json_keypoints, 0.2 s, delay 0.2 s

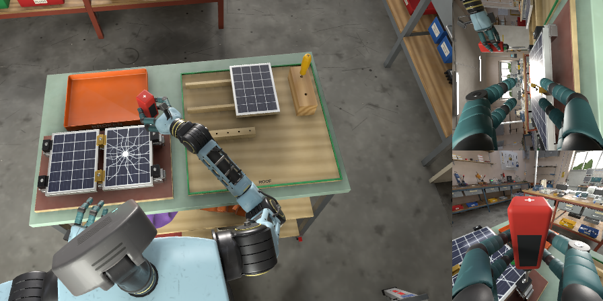R 610 -45 1136, 78 57 -26, 60 -80 3, 34, tips 19 -24 130, 19 26 131, -19 25 131, -19 -25 131. L 363 171 1020, 88 -46 -14, -13 6 -99, 36, tips 19 26 131, 19 -26 131, -19 -26 131, -19 26 131. Base. Camera -81 -133 2145, 44 -11 -89, -23 -97 1
{"right": {"points": [516.6, -113.7, 1167.2, 594.0, -23.6, 1134.9, 626.3, -67.1, 1136.5], "thumb": [18.8, -24.2, 129.7], "index": [18.6, 26.2, 130.9], "middle": [-18.6, 25.5, 131.0], "ring": [-18.6, -25.1, 130.6]}, "left": {"points": [257.9, 226.9, 1037.2, 359.4, 173.3, 992.5, 366.5, 169.7, 1047.6], "thumb": [18.6, 26.0, 131.1], "index": [18.6, -25.9, 131.1], "middle": [-18.6, -26.1, 131.1], "ring": [-18.6, 26.1, 131.1]}, "base": [0.0, 0.0, 0.000]}

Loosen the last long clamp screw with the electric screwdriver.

{"right": {"points": [488.4, -204.0, 1183.3, 572.6, -122.3, 1151.1, 595.2, -154.8, 1152.3], "thumb": [18.7, 13.4, 108.0], "index": [18.6, -27.1, 90.8], "middle": [-18.6, -27.7, 90.9], "ring": [-18.6, 26.7, 91.2]}, "left": {"points": [255.4, 225.8, 1036.8, 357.0, 172.2, 992.4, 363.9, 168.5, 1047.6], "thumb": [18.6, 26.2, 131.1], "index": [18.6, -26.9, 130.6], "middle": [-18.6, -26.9, 130.6], "ring": [-18.6, 26.9, 130.6]}, "base": [0.0, 0.1, 0.000]}
